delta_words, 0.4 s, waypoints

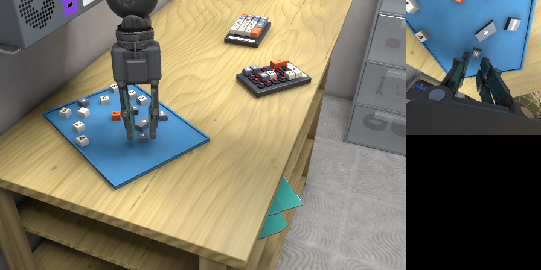R -106 488 664, 2 97 -26, 99 0 11, 25. Camera 539, 1 61 79, 100 -1 0

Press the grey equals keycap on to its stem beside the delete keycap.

R down 9 tipaway 0
